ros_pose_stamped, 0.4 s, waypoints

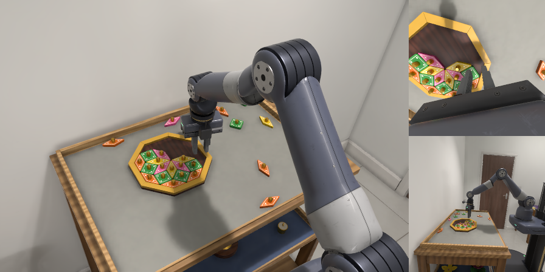R 613 -18 66, 1 0 -100, -26 -97 0, 24. Base. Camera -41 414 831, 61 -41 -67, -53 -85 4
pose: {position: {x: 0.6129, y: -0.0179, z: 0.0664}, orientation: {x: -0.991, y: 0.131, z: -0.003, w: 0.001}}
gripper: {position: 0.0238}
base: {forward: 0.0000, left: 0.0000, turn_left: 0.000}

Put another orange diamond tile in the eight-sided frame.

pose: {position: {x: 0.5140, y: -0.1437, z: 0.0560}, orientation: {x: -0.992, y: 0.127, z: 0.001, w: 0.000}}
base: {forward: 0.0001, left: -0.0001, turn_left: 0.000}
